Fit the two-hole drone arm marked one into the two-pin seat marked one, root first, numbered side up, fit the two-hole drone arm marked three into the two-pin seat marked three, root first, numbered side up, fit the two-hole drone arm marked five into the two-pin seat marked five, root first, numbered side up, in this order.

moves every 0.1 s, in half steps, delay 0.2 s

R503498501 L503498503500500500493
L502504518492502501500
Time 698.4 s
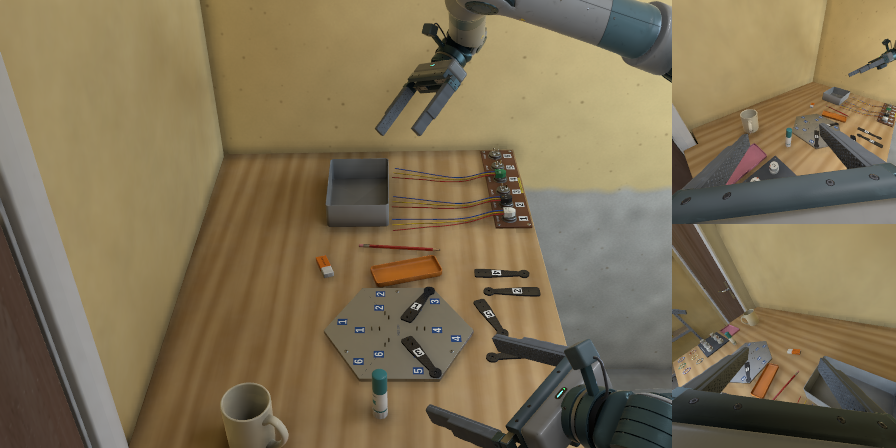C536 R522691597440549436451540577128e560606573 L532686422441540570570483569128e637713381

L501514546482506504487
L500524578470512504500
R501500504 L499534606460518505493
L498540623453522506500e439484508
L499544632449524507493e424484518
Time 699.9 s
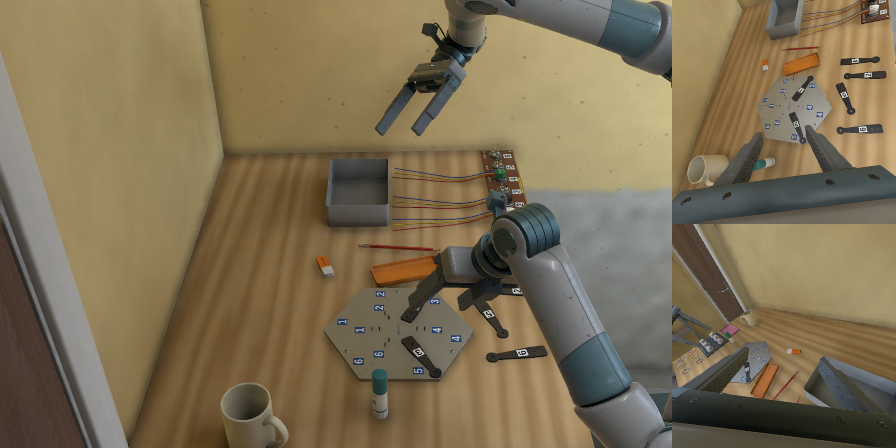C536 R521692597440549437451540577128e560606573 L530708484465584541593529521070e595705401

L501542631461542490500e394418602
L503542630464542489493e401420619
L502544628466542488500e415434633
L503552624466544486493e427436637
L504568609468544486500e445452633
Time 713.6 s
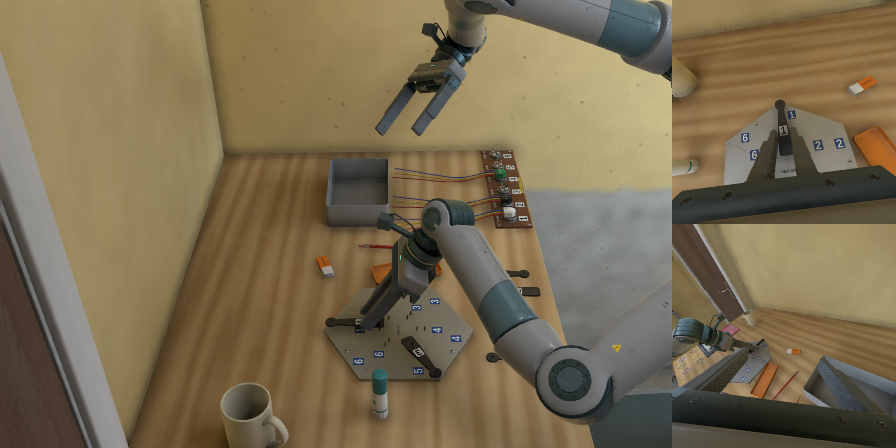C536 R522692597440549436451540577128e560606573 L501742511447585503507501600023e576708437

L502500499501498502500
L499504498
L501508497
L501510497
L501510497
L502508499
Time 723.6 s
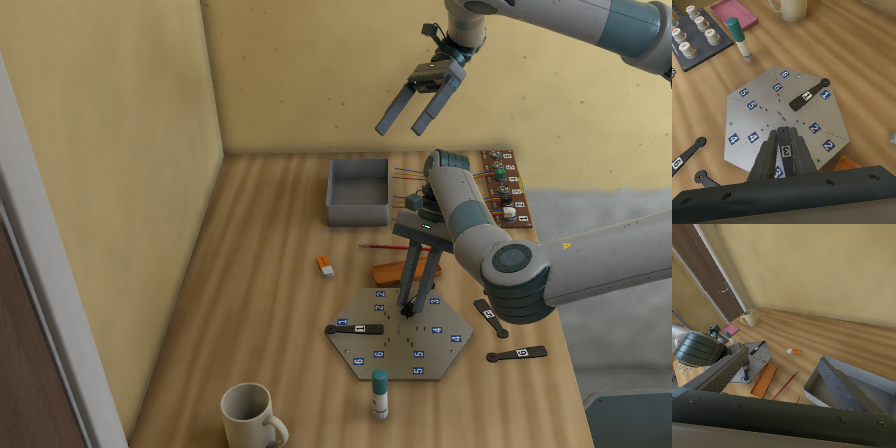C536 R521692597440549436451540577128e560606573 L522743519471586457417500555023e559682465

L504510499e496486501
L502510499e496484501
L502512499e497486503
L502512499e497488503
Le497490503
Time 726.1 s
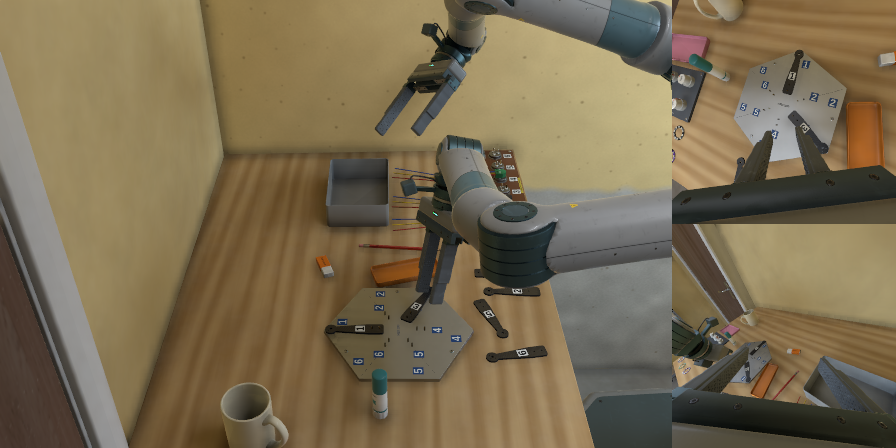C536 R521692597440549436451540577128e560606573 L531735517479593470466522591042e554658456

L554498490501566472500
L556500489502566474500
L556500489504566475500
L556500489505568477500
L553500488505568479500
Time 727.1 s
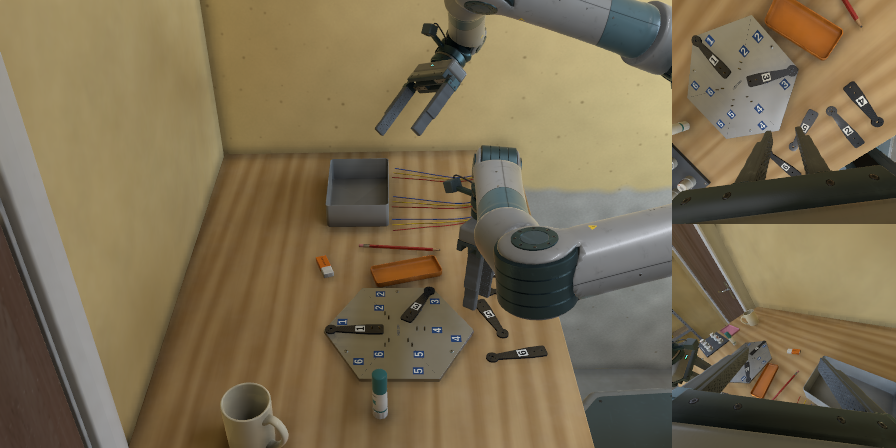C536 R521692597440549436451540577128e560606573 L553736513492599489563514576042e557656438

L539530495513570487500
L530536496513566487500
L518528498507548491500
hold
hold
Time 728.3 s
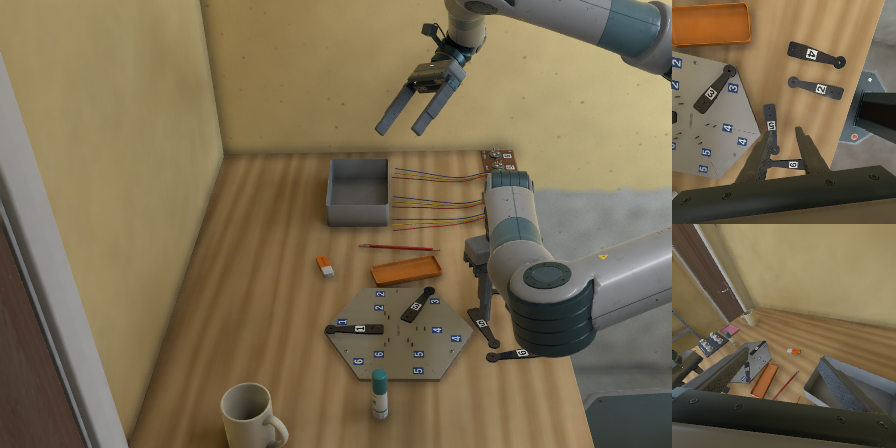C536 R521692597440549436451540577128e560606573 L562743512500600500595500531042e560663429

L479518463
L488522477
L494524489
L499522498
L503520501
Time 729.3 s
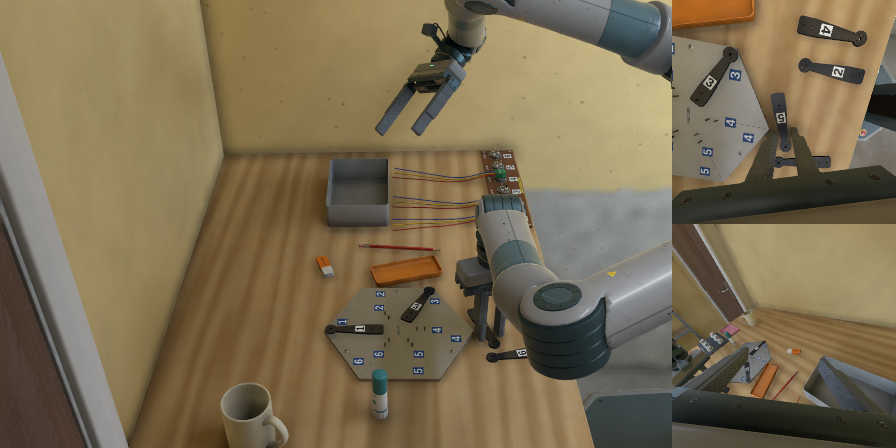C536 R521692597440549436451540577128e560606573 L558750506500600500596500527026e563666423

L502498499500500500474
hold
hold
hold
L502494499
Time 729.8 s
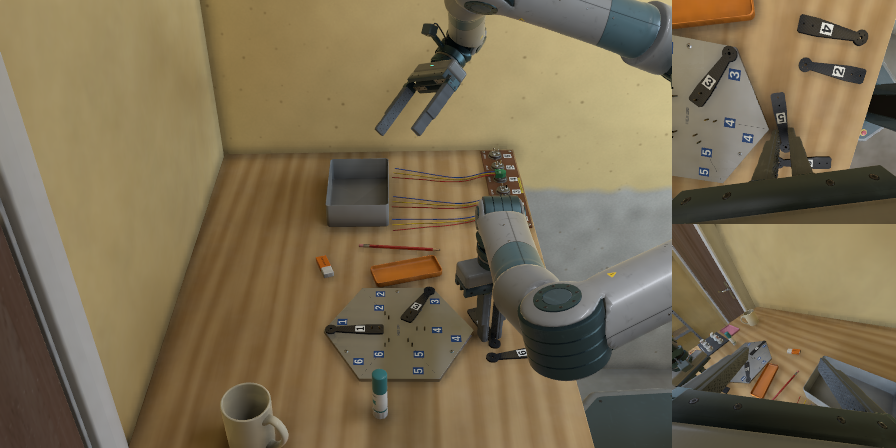C536 R521692597440549436451540577128e560606573 L558750505500600500596500527016e563667423

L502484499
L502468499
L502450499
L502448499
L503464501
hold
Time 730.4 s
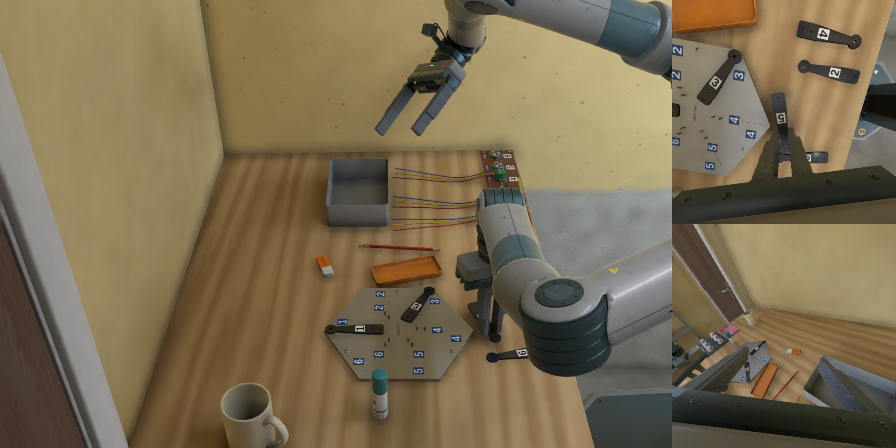C536 R521692597440549436451540577128e560606573 L558745505500600500596500527016e563664422

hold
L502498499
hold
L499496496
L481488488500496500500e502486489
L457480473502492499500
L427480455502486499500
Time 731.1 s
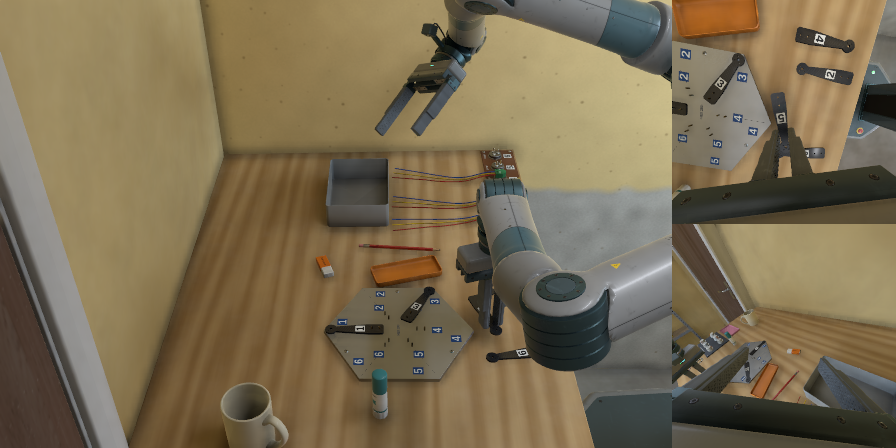C536 R521692597440549436451540577128e560606573 L558742505500600500596500527016e563662422

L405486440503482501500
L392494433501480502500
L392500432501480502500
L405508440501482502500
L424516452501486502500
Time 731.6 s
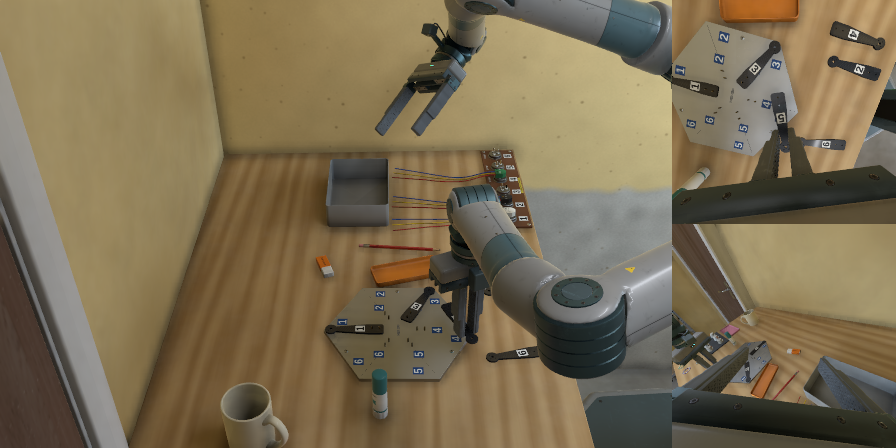C536 R521692597440549436451540577128e560606573 L543739496500600501593499536016e566658415

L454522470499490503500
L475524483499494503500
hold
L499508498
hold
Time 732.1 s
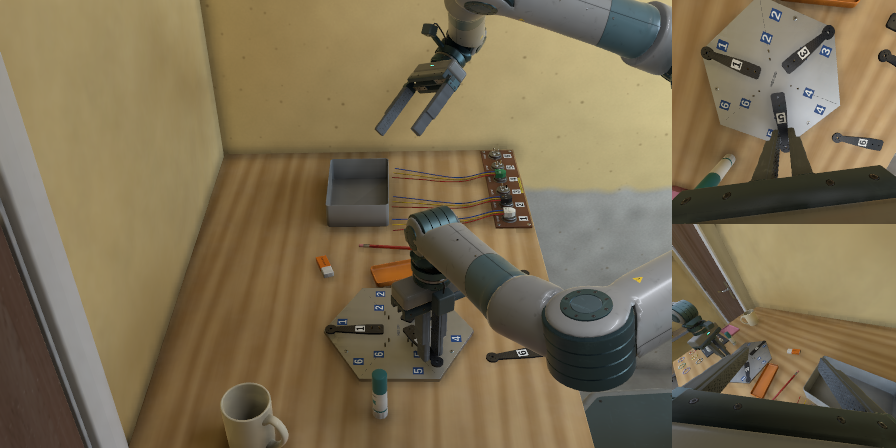C536 R521692597440549436451540577128e560606573 L528743487500600501589500545016e567660412

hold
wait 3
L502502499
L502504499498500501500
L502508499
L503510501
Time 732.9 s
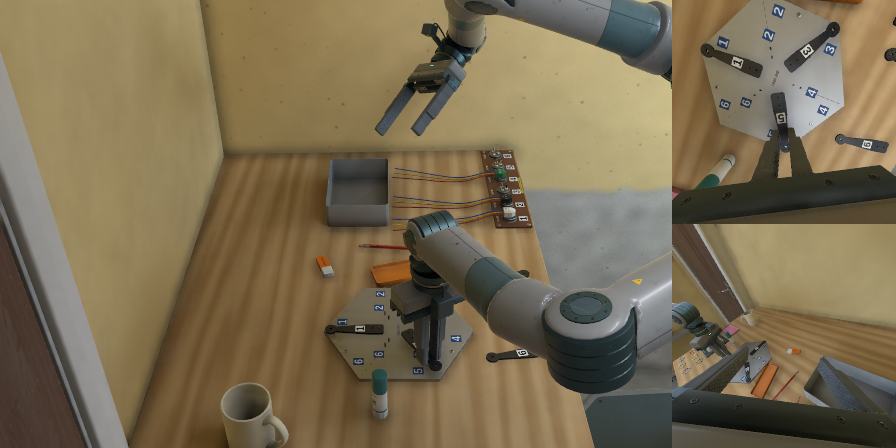C536 R521692597440549436451540577128e560606573 L528744487499600501589500545016e567661412

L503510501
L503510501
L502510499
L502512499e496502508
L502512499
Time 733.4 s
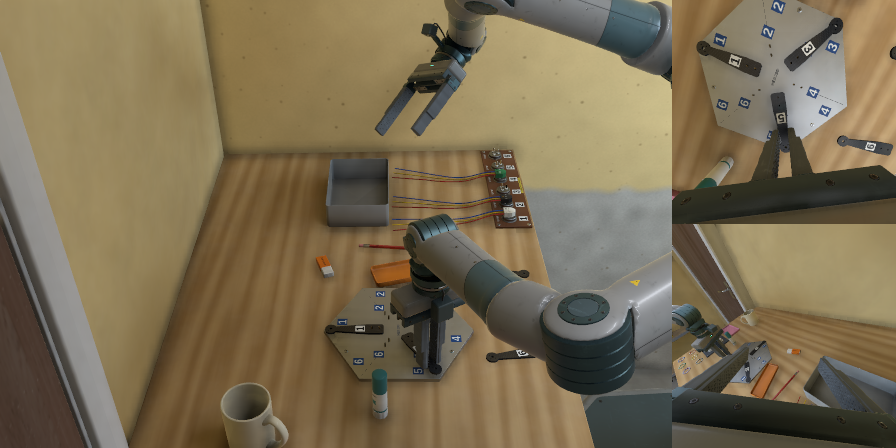C536 R521692597440549436451540577128e560606573 L528746487499600500589501545016e567662413

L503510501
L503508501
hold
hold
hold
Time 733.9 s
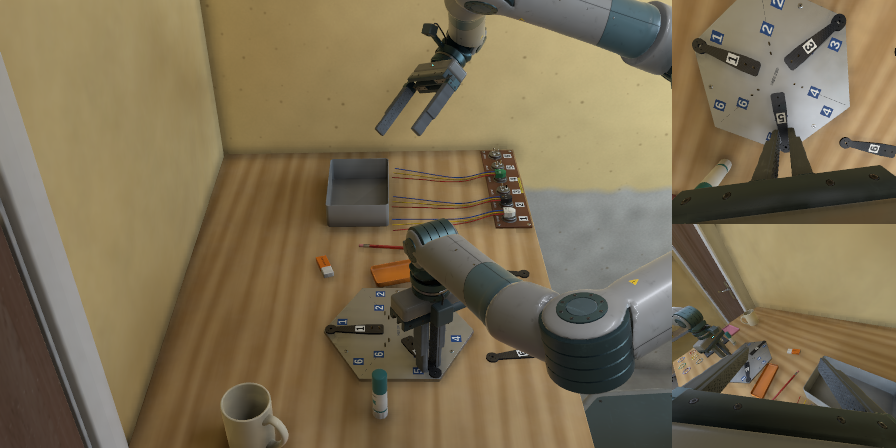C536 R522691597440549436451540577128e560606573 L528748487499600500589501545016e567662413

L503502501500500500526
L503500501
L504498501
L503496501
L503486501
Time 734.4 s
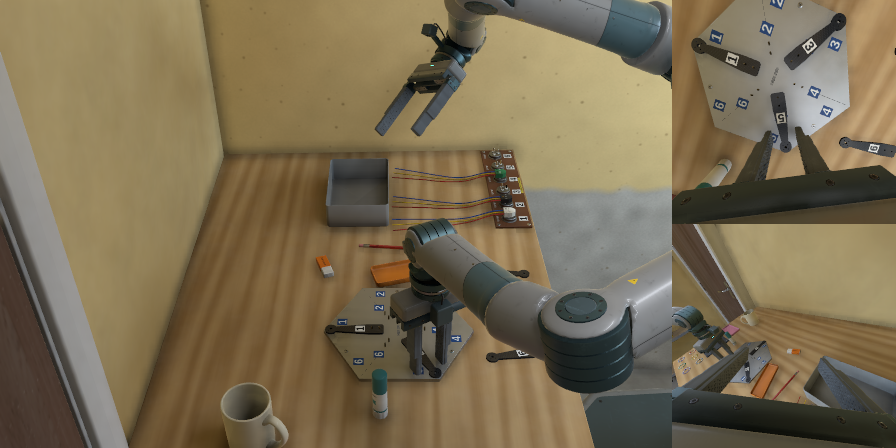C536 R521692597440549436451540577128e560606573 L528748487500600500589500545041e567662414

L502472499
L500456500503500508500
L502444499503500516500
L510432499505500526500
L520422495505500534500
L536420494507500538500
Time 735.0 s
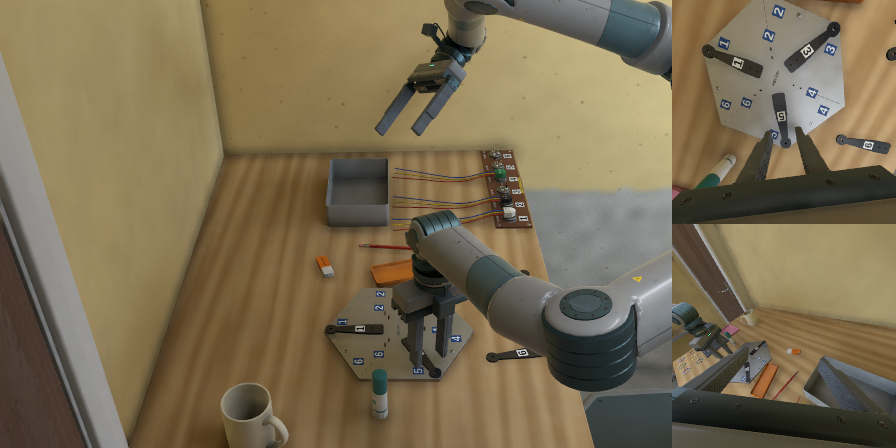C536 R521692597440549436451540577128e560606573 L528743487496600501589503545042e568659412

L550424491507500540500
L564432489507500540500
L570440488507500540500
L568450489507500538500
L561460492507500532500e525500468
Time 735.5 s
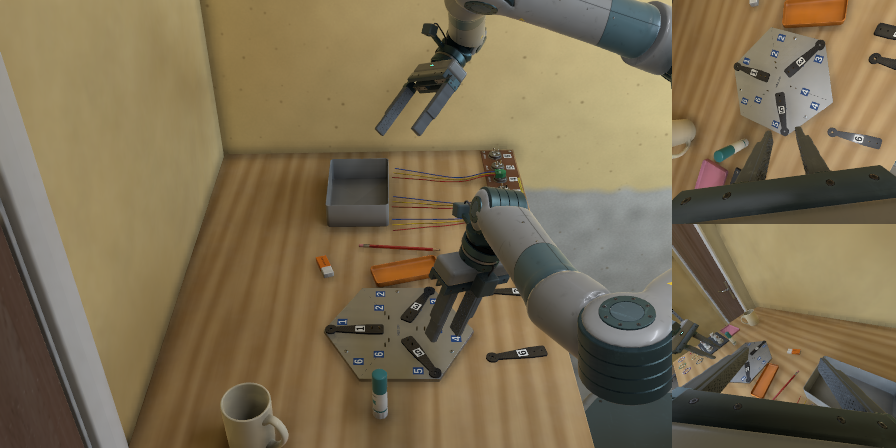C536 R522691597440549436451540577128e560606573 L535727485470595505586525546042e574653400

L542474494505500520500
L522486497501500510500
hold
hold
hold
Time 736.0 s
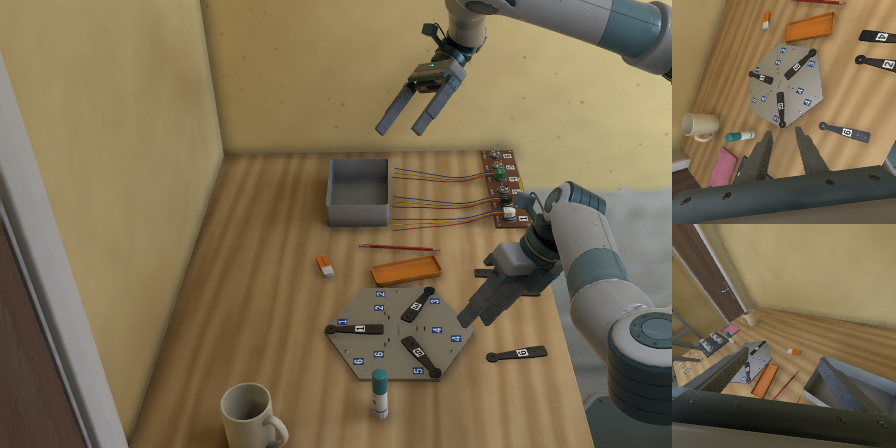C536 R522691597440549436451540577128e560606573 L546720483451587509579540547042e579653394

hold
hold
hold
hold
hold
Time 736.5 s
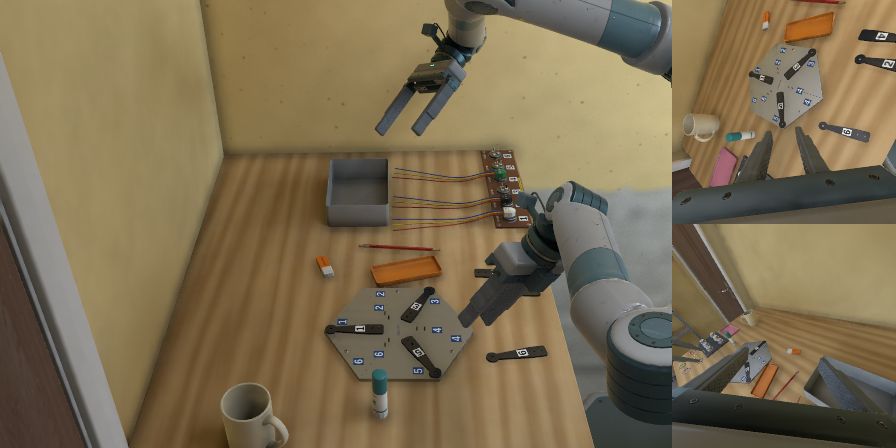C536 R521692597440549436451540577128e560606573 L546720483451587508579540547042e579653394

hold
hold
hold
hold
hold
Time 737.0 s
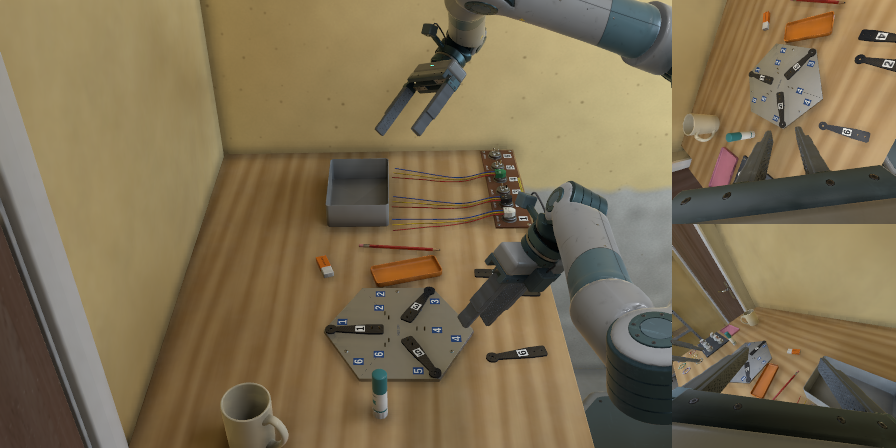C536 R521692597440549436451540577128e560606573 L546720483451587508579540547042e579653394

done
